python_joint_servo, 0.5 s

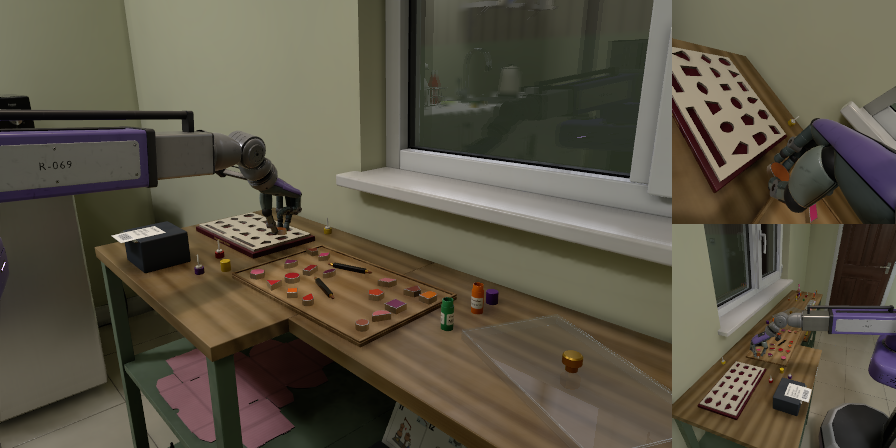R joints -24 85 102 9 -47 -15, 668 317 74, 3 1 -100, 82 58 3, 18, tips 15 30 122, 24 63 123, 6 63 123, -8 30 75, -18 32 67. Torso joints 584. Base. Camera 307 -787 429, 40 87 -29, 90 -43 -3
arm.servo_j([-0.420, 1.481, 0.102, 0.162, -0.818, -0.266])
arm.gripper.move(0.018)
arm.move_thumb(0.015, 0.030, 0.122)
arm.move_index(0.024, 0.063, 0.123)
arm.move_middle(0.006, 0.063, 0.123)
arm.move_ring(-0.008, 0.030, 0.075)
arm.move_little(-0.018, 0.032, 0.067)
torso.move(0.584)
base.move(0.000, 0.000, 0.000)

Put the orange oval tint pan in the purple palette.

arm.servo_j([-0.654, 1.473, 0.166, -0.269, -0.831, 0.427])
arm.gripper.move(0.004)
arm.move_thumb(0.015, 0.033, 0.121)
arm.move_index(0.023, 0.063, 0.123)
arm.move_middle(0.006, 0.060, 0.122)
arm.move_ring(-0.008, 0.030, 0.074)
arm.move_little(-0.017, 0.032, 0.068)
